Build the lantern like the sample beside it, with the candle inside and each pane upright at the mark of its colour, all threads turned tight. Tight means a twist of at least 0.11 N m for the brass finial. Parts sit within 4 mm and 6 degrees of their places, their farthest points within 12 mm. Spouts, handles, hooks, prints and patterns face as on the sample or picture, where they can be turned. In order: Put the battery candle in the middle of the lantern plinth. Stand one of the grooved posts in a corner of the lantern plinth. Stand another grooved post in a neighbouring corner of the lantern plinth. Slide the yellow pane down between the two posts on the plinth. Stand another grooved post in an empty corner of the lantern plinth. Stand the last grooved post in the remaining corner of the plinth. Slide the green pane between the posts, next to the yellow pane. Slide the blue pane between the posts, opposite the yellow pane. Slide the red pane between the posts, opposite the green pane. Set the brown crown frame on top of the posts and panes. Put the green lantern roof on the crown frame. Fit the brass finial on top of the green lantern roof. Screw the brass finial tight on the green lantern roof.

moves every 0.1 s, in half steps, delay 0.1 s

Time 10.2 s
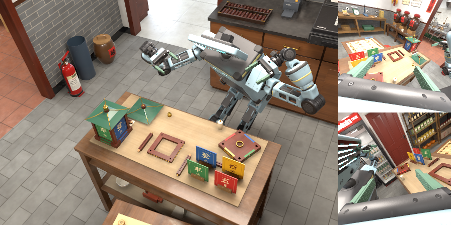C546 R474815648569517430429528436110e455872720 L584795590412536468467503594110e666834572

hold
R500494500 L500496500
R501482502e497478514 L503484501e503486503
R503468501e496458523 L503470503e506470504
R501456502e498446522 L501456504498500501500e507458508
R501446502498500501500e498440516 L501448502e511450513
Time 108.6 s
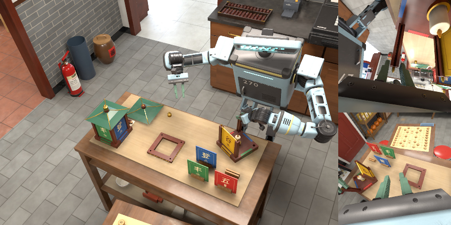C546 R486818581506571430400500492026e475830676 L570857579459565564416500445028e666835522

L499482503
L500494500
hold
hold
L500502500501500502481
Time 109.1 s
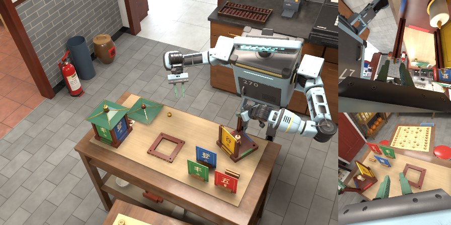C546 R486818581506571430400500492026e475830676 L570854579459565564416500446028e665832521

hold
hold
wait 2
L500502500
L500508500
L500514500
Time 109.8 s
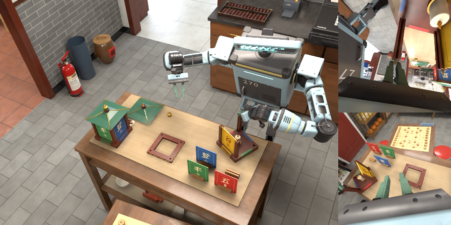C546 R486818581506571430400500492026e475830676 L570854579458564564416500446008e665833522

L498514501
L500518500500500500500
L500524500
L502528499
L502532499
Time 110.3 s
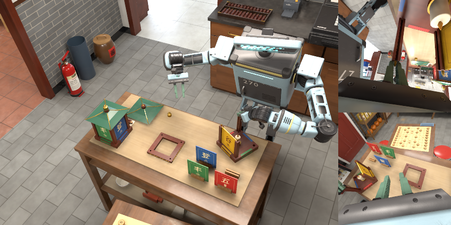C546 R486818581506571430400500492026e475830676 L569855579457563565416499446008e666834522

L502536499
hold
L503538497
hold
hold
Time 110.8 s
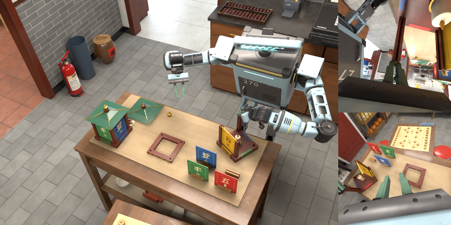C546 R486818581506571430400500492026e475830676 L569855580456561566416498446008e666835522

hold
L503540497
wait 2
L501534497
L501526497
L501516497
L501510497
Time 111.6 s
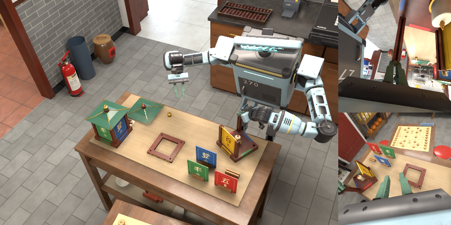C546 R486818581506571430400500492026e475830676 L569855580457562566416499446008e666835522

L501506497
L499504498
L500502500
hold
hold
